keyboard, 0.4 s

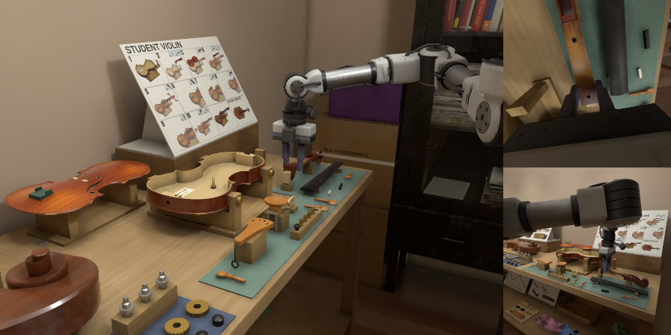R 116 413 1215, 0 100 0, 88 0 -48, 30. Base. Camera 464, 0 33 95, 100 0 0

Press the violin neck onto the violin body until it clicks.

> a18 r66 w6 x30
